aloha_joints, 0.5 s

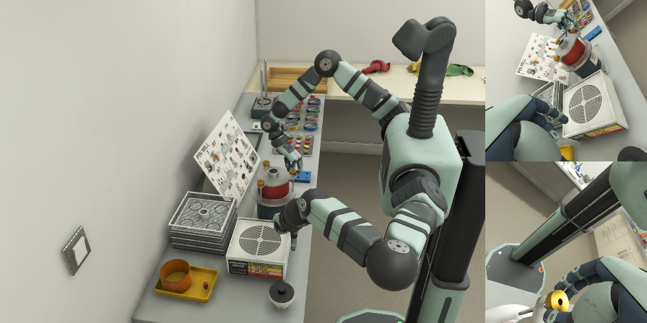R joints 129 18 7 95 3 -68 -157, 415 -233 226, 0 1 -100, -87 50 0, 20, tips 13 22 104, 19 55 105, 4 55 105, -9 36 47. L joints 132 72 56 132 48 -13 -85, 389 198 294, 0 0 -100, -49 87 0, 41, tips 13 -2 104, 12 -76 106, 5 -37 63, -8 -34 56. Torso joints 817. Base. Camera 303 1048 1118, 19 -81 -55, -98 -20 -5
[2.303, 1.254, 0.970, 2.302, 0.843, -0.221, -1.490, 0.51, 0.013, -0.002, 0.104, 0.012, -0.076, 0.106, 0.005, -0.037, 0.063, -0.008, -0.034, 0.056, 2.248, 0.312, 0.117, 1.654, 0.054, -1.187, -2.747, 0.25, 0.013, 0.022, 0.104, 0.019, 0.055, 0.105, 0.004, 0.055, 0.105, -0.009, 0.036, 0.047, 0.817, 0.000, 0.000, 0.000]

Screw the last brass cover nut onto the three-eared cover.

[2.304, 1.254, 0.970, 2.302, 0.843, -0.221, -1.489, 0.51, 0.013, -0.002, 0.104, 0.013, -0.075, 0.106, 0.005, -0.037, 0.063, -0.008, -0.034, 0.055, 2.250, 0.311, 0.117, 1.656, 0.054, -1.188, -2.746, 0.06, 0.014, 0.038, 0.100, 0.018, 0.046, 0.102, 0.004, 0.048, 0.102, -0.009, 0.036, 0.047, 0.817, 0.000, 0.000, 0.000]
